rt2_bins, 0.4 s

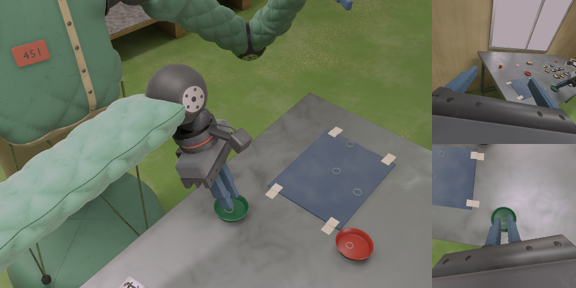R 633 61 860, 34 18 -92, 47 -88 0, 14. L 538 520 1023, 93 -35 -11, -36 -93 -2, 110. Camera 1034 -293 1501, -55 46 -70, 64 77 -1

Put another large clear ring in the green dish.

0 128 128 125 128 128 128 226 128 128 128 128 128 128 0
